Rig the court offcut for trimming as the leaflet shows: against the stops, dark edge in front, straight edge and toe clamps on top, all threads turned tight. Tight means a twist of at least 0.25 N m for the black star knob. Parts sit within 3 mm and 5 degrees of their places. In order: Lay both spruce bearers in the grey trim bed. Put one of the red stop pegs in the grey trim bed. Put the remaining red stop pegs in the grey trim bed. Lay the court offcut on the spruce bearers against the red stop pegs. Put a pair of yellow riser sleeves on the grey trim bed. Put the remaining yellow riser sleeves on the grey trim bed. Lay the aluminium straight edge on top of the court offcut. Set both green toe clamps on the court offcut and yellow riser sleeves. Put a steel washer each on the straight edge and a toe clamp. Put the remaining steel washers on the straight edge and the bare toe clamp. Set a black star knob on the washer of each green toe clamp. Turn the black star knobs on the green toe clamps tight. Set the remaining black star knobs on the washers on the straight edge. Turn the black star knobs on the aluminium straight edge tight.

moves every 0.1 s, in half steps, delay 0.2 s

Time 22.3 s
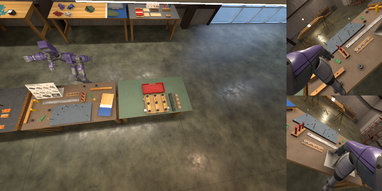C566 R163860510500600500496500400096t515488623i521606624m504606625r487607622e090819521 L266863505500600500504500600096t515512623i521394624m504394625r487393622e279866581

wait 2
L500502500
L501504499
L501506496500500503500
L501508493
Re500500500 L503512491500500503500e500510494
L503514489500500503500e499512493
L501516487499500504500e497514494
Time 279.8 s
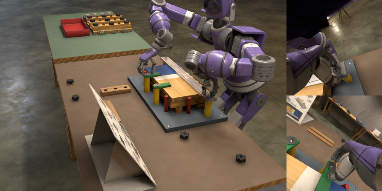C527 R507675656499600500405499468040t515518624i524573626m506574625r490541562e523601735 L581675589502600501417502445037t515479624i524427626m506427625r490460563e623624548

hold
Rt500499500 Lt500501500
hold
hold
Rt501500500
Rt500501500
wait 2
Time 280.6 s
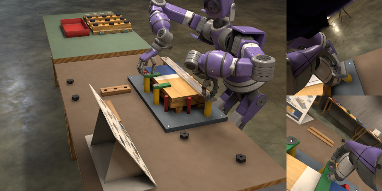C527 R507675656499600500405499468041t515517624i524573626m506573625r490540566e523601735 L581675589502600501417502445038t515480624i524427626m506427625r490460566e623624548

Rt500501500
R502494499500498500500t500501500
R505478497500494500500
R518472487500482500500t500502500
R538484474499466498500e505486504
R546500468499458498500
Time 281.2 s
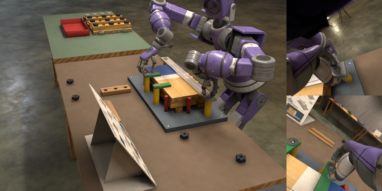C527 R508672656499600500406499465040t515518624i524573626m506573625r490540566e524600736 L581675589502600501417502445038t515480624i524427626m506427625r490460566e623624548

R543510470500460500500
R529520479500470500500
R515530490499486498500
R503532498
R500522503
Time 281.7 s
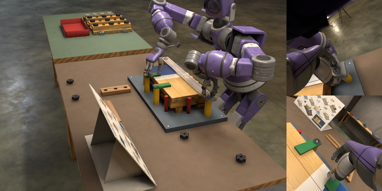C527 R518674649499600500422499438038t515520624i524573626m506573625r490540566e523600735 L581675589502600501417502445038t515480624i524427626m506427625r490460566e623624548

R499512506
R499504508
R497500510
R497500510
R499500508t499500500
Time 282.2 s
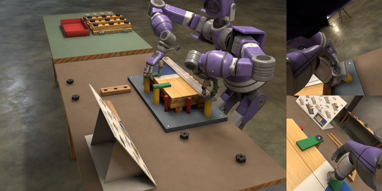C527 R518678650500600499422500438038t516520624i524573626m506573625r490540566e522604736 L581675589502600501417502445038t515480624i524427626m506427625r490460566e623624548

hold
hold
hold
R500474500e508476501 L500476497
R495448506 L502452489500496500500
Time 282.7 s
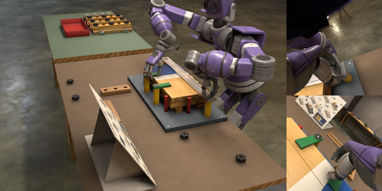C527 R518678652500600499422500438038t515520624i524573626m506573625r490540566e523604738 L581675589502600501417502445038t515480624i524427626m506427625r490460566e623624548

R476436529500508500500 L507456454500478500500
R455442558500516500500 L511480414500460500500
R435468582500524500500e530518581 L515514389500452500500
R423502596502528499500e527542584 L516542384497450500500
R417524605502530499500e528550578 L514558378497446500500
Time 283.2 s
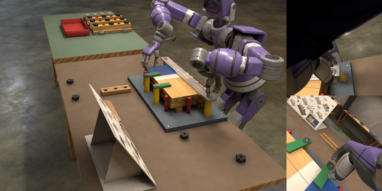C527 R511665660500600499417499444038t515520624i524573626m506573625r490540566e528598746 L583668577501600501429502430038t515480624i524427626m506427625r490460566e631623548

R419530604500528500500e532538566 L514562378497446500500
R419532601501528502500 L515562379497448500500
R416532603501528502500 L517562378496448501500
R419532604502528499500 L515560379496448501500
R419532604502530499500e521522529 L514558388497450500500
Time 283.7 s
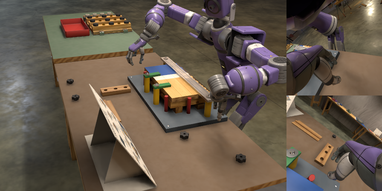C527 R490672686500600499405500467038t515520624i524573626m506573625r490540566e535608765 L587682546501600502469502405038t515480624i524427626m506427625r490460566e641626549

R419530601501530502500e514518520 L511546412497462500500
R418530602501530502500e508516511 L507534437496474501500
R419530601501528502500 L501518470497486502500
R419532604501528502500 L499508488
R419528604501528502500 L499500498
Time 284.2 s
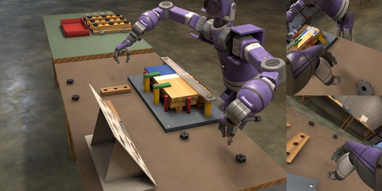C527 R468680713501600500400501493038t515520624i524573626m506573625r490540566e540615772 L590694523501600501504501400038t515480624i524427626m506427625r490460566e635628548

R420530602500528500500
R418532602500530500500
R418530599501528502500
R420530598501528502500
R423528593501526502500
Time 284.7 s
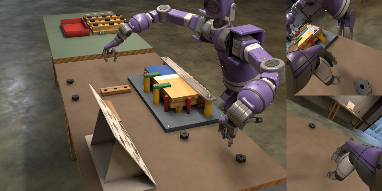C527 R447688741501600500402501519038t515520624i524573626m506573625r490540566e537619769 L590694522500600500505500400038t515480624i524427626m506427625r490460566e635629548

R439522573501522502500
R459516546501514502500
R479508522
R491504509501502502500
R497500500
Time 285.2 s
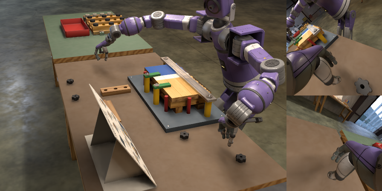C527 R432694760501600500407501537038t515520624i524573626m506573625r490540566e527627757 L590694522500600500505500400038t515480624i524427626m506427625r490460566e635629548

hold
hold
Lt500503501i499495501m500504498
Lt500513502i497485502m499517487
Lt500524501i494476500m499527469
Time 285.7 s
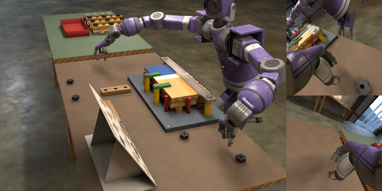C527 R431694760501600500407500537038t515520624i524573626m506573625r490540566e527628755 L590694522500600500505500400038t515480624i524427626m506427625r490460566e635629548

Lt501526499i493477498m500524460
Lt501520497i495482496m501512467
Li497491497
Lm500502493
Lm500500495
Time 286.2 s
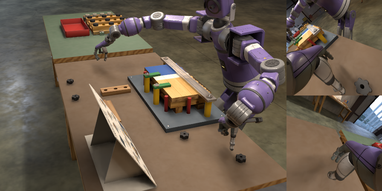C527 R431694760500600500407500537038t515520624i524573626m506573625r490540566e527628755 L590694522500600500505500400068t515509624i516397624m506457581r490460566e635629548

hold
hold
Rt500498500i499503500m500498499
Rt500490502i498512502m499486491
Rt500479501i496523501m499473473
Rt501474499i494524499m500473462
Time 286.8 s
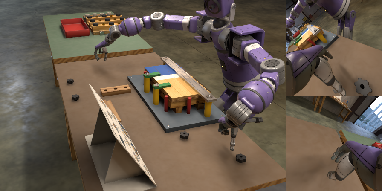C527 R431694760500600500407500537038t515520624i524574626m506573625r490540566e527628755 L590694522500600500505500400071t515512623i515395623m506457575r490460566e635629548

Rt501477497i494520496m501487464
Rm501498478
Ri498505498m501499490
Rm500499494
hold
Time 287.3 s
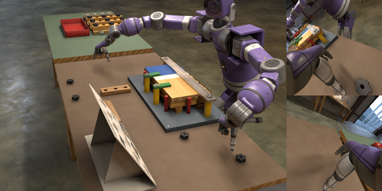C527 R431694760501600500407500537070t515489623i516604624m506545580r490540566e527628755 L590694522500600500505500400071t515512623i515395623m506457575r490460566e635629548

hold
B502500503
B512499515
B527498533
B542497549
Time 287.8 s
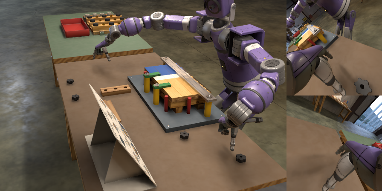C527 R431694759500600500407500537072t515488623i516606624m506544574r490540566e526628755 L591694522500600500505500400071t515512623i515395623m506457575r490460566e635629548

B551496559
B552496561
B546497556
B533498540
B518499522
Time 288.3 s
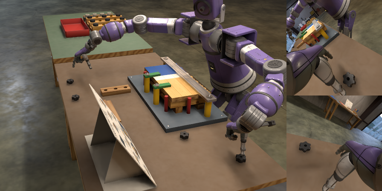C527 R399694718501600500402501520072t515488623i516606624m506544574r490540566e494628731 L597694512500600500522500402071t515512623i515395623m506457575r490460566e637629546

hold
hold
hold
hold
hold
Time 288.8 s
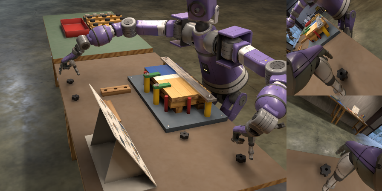C527 R388694698501600500401500513072t515488623i516606624m506544574r490540566e482628718 L602694508500600500530500404071t515512623i515395623m506457575r490460566e638629544

hold
hold
hold
hold
hold
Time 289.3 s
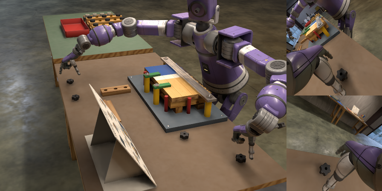C527 R388694698500600500401500513072t515488623i516606624m506544574r490540566e482628718 L602694508500600500529500404071t515512623i515395623m506457575r490460566e638629544

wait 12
R499502498t499503501i499497501 L500506500t500497501i500503501
R500506497i499495502 L500510500t500498501i500506502
R499508496t500504501 L500512500t500496501
R499508496t500504501i500494501 L500512500t500496501i500506501
R499506496t500506500i500496500 L500512500t500494500
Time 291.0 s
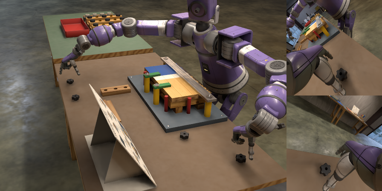C527 R388695698500600500401500513069t515490624i515603624m506544574r490540566e482628717 L602695508500600500529500404068t515510624i515397624m506457575r490460566e638629544

R500504497t500505500 L502510499t500495501i500505501m500500499
R499506498t500504500 L502512499500498500500t500499500i500502500m500500499
R499510498t500503500 L500516500t500496500i500503500m500499500
Ri500504498 L500512500i500502500m500499500
Ri500504498 L500504500t499500500m500500501
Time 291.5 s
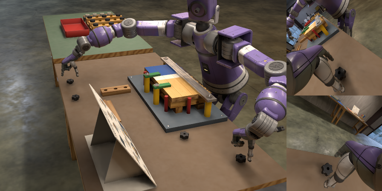C527 R388696697500600500401500513056t515497624i515593627m506544574r490540566e482629716 L602698508500600500530500405058t516504625i515405626m506457574r490460566e637630544

Rt500503501i500505499 Lt499501500
Rt500507501i500501500m500500498r500501498 Lt500496500i500505500m500501499r500500499
Rt500504500i500503499m501500500r500501500 Lt500499500i500500499m500500499r500500501
Rt500507499i500496499 Lt500495500i500505500
Rt500500499i500495498m500500501r500500501 Lt500491500m500500501r500500501
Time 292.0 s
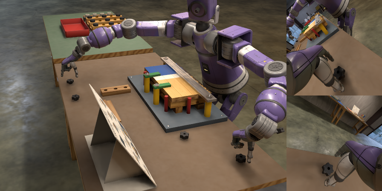C527 R388697697500600500401500513053t515502625i515596627m506544574r490540566e482630716 L602700508500600500530500405054t515501625i515408626m506456574r490460566e637630544

Rt500502499i500496498 Li500505500
Rt500502500i500494499 Lt500498500i500504500
Rt500507500i500498500 Lt500498500i500503500
Rt500502500i500497500
Rt500503500i500497500 Lt500494500i500506500m500500498r500500498
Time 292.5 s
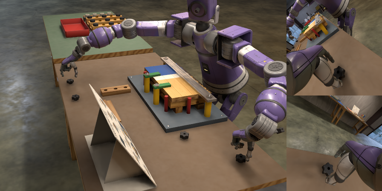C527 R388697697500600500401500513044t515507624i515589625m506544574r490541566e482630716 L602700508500600500530500405041t515492625i515414626m506457574r490460566e637630544

Rt500498500i500498500 Lt500499500i500501500m500500499r500500499
Lt500499500i500502500
Lt500501500i500498500m500500501r500500501
R502502499t500502500i500498500 L500502500i500502500
R502504499t500505500i500495500 L500508500
R500508500t500502500i500498500 L500516500t500495499i500506499m500500498r500500499
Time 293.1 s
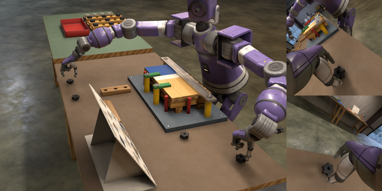C527 R388697697500600500401500513040t515509624i515585625m506544574r490541566e482630716 L602700508500600500530500405037t515489625i515418626m506457574r490460566e637630544

R499518498t500501500i500498500 L500526500t500497500i500503500m500500501r500499500
R499528498t500505500i500494500m500500499r500500499 L500532500t500496500m500500501r500500501
R500534500t500504500i500496500m500500501r500499500 L500522500t500498500i500503500m500500501r500500501
R500534500i500496500m500499500 Lt500493499i500508499m500500498r500500498
R500522500i500501500m500500501 Lt500499500i500501500m500500499r500500499
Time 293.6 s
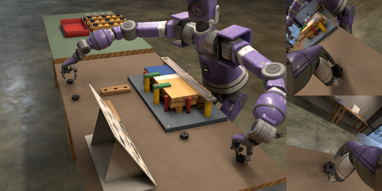C527 R388702697501600500401501513032t515514624i515578625m506544574r490541566e482632715 L602706508500600500530500405031t515486625i515422626m506457575r490460566e635632543

Ri500501500 L500500500i500497500
Ri500501500 Lm500500501r500500501
Rt500502500i500497500 Lt500497500i500503500
Rt500508500i500491500 Lt500491500i500511500
R500502500t500512500i500488500 Lt500487500i500512500
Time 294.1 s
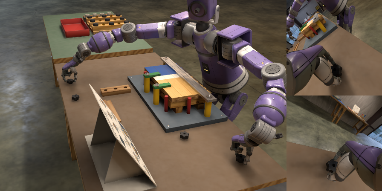C527 R388706697500600500401500513030t515516624i515578625m506544575r490540566e482635713 L602706508500600500530500405029t515484625i515423625m506457574r490460566e635632543

Rt500511500i500490500 Lt500496499i500502499
Rt500503499i500496499m500500499 Lt500493498i500505498m500500498r500500498
R500500500t500505498i501493498m500500497r500501498 Lt501489497i501510497m500500497r500500497
Rt501509498i502489497r500500497 Li501511498m500500497
Rt501510498i501490498m500500497r500500497 Lm500500497r500500497
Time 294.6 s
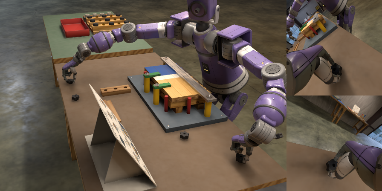C527 R388706697500600500401500513018t515523624i515569626m506544574r490540566e482635713 L602706508500600500530500405017t515476624i515430625m506457573r490459565e635632543

Rt501512498i501490498m500500497r500500497 Lm500500497r500500497
Ri501489498m500500497r500500497 Lm500500497
Rm500500497r500500497 Lm500500497r500500497
R500496500m500500497r500500497 L500496500
R502478496498498501500 L498478504m500500497r500499497
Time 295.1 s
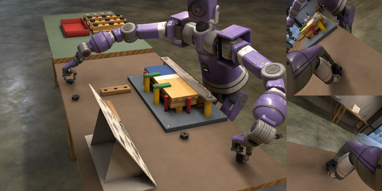C527 R388706697500600500401500513017t515524624i515568626m506544569r490540561e482635713 L602706508500600500530500405016t515475624i515432625m506457568r490459560e635632543

R506458488498492501500i501489497m500500497r500501497 L492458510
R520450466500474500500 L476448536500498500500
R536452440500456500500m500500497e509464545 L454448564500496500500m500499498r500499499
R548462422500442500500m500501498r500501499e513470542 L438454585500494500500
R555474415500436500500e510482532 L432462594500492500500
